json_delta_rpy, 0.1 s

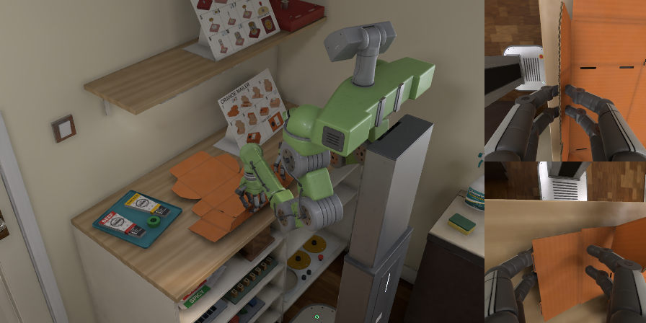R 441 -234 32, -16 30 -94, 5 95 30, 73, tips 18 -47 146, 18 41 146, -18 41 146, -18 -42 147. L 384 69 73, -2 0 -100, 100 -3 -2, 0, tips 19 5 145, 18 -8 145, -18 -7 145, -18 6 145. Base. Camera -558 1215 1357, 53 -61 -58, -76 -65 0

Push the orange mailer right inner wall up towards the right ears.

{"right": {"position": {"x": 1.9, "y": 3.4, "z": 8.0}, "rotation": {"roll": -0.6, "pitch": -2.0, "yaw": -0.1}, "grip": 0.44, "thumb": {"thumb_x": 0.0, "thumb_y": 2.0, "thumb_z": -0.1}}, "left": {"position": {"x": -3.1, "y": 0.0, "z": -6.2}, "rotation": {"roll": -0.5, "pitch": -2.4, "yaw": -0.1}}}
